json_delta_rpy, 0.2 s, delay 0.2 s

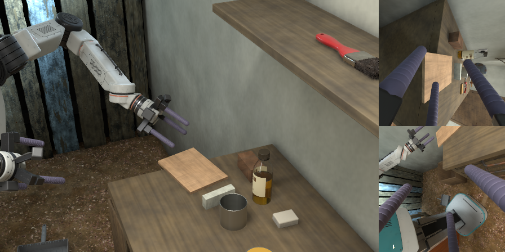R 421 -104 235, 9 80 -60, 97 -20 -11, 116. L 578 408 72, 89 -8 -45, 44 -5 89, 85. Camera 1154 -917 964, -33 79 -51, 93 36 -3

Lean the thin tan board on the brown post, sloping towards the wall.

{"left": {"position": {"x": -9.0, "y": 7.1, "z": -17.5}, "rotation": {"roll": -0.4, "pitch": -3.8, "yaw": 0.5}}}
